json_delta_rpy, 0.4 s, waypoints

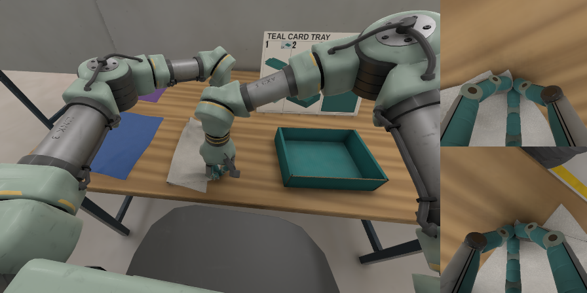R 393 63 816, 0 0 -100, -10 100 0, 3, tips 0 -7 147, 10 5 147, -9 5 147. L 595 87 816, 0 -1 -100, 14 -99 1, 4, tips 0 8 148, 11 -5 147, -9 -5 147. Base. Head 9 49. Camera 102 12 1273, 65 10 -75, 15 -99 0

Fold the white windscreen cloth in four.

{"right": {"position": {"x": 0.2, "y": -0.1, "z": -4.8}, "rotation": {"roll": -0.1, "pitch": 0.2, "yaw": 0.1}, "grip": 0.00, "thumb": {"thumb_x": 0.0, "thumb_y": 7.4, "thumb_z": -2.9}, "index": {"index_x": -7.5, "index_y": -3.9, "index_z": -3.0}, "middle": {"middle_x": 6.7, "middle_y": -3.4, "middle_z": -2.9}}, "left": {"position": {"x": -1.0, "y": 0.7, "z": -5.1}, "rotation": {"roll": 0.0, "pitch": 0.4, "yaw": 0.0}, "grip": 0.00, "thumb": {"thumb_x": 0.0, "thumb_y": -7.0, "thumb_z": -1.0}, "index": {"index_x": -0.9, "index_y": -1.1, "index_z": -0.2}, "middle": {"middle_x": 4.5, "middle_y": 2.5, "middle_z": 0.0}}, "base": {"forward": 0.0, "left": 0.1, "turn_left": 0.0}, "head": {"pan": 0.2, "tilt": 0.0}}
